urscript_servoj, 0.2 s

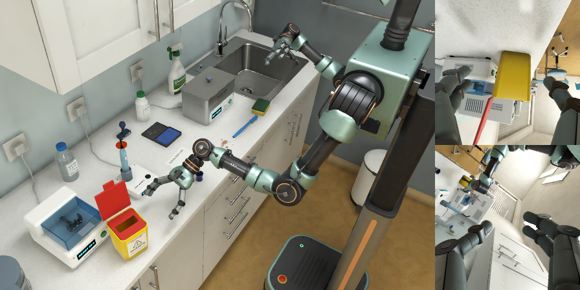R joints 21 18 96 113 -97 -103, 464 -106 374, -17 98 0, -63 -11 77, 44, tips 0 -31 145, 12 31 147, -12 30 147. L joints 10 18 85 -34 -79 -9, 521 541 98, 22 78 -58, -97 22 -8, 107, tips 0 63 145, 12 -61 146, -12 -61 147. Torso joints 889. Camera -75 1165 1142, 39 -63 -67, -84 -55 4
servoj([0.3730, 0.3184, 1.6783, 1.9689, -1.6907, -1.7907]) # right
rq_move(165) # right
set_thumb([0.000, -0.031, 0.145]) # right
set_index([0.012, 0.031, 0.147]) # right
set_middle([-0.012, 0.030, 0.147]) # right
servoj([0.1693, 0.3228, 1.4922, -0.5941, -1.3820, -0.1559]) # left
rq_move(38) # left
set_thumb([0.000, 0.063, 0.145]) # left
set_index([0.012, -0.061, 0.146]) # left
set_middle([-0.012, -0.061, 0.147]) # left
set_torso([0.889])

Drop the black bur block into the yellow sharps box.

servoj([0.3733, 0.3178, 1.6785, 1.9678, -1.6905, -1.7899]) # right
set_thumb([0.000, -0.032, 0.146]) # right
set_middle([-0.012, 0.031, 0.147]) # right
servoj([0.2276, 0.2380, 1.5304, -0.5251, -1.4586, -0.1018]) # left
rq_move(85) # left
set_thumb([0.000, 0.051, 0.145]) # left
set_index([0.012, -0.048, 0.146]) # left
set_middle([-0.012, -0.050, 0.147]) # left
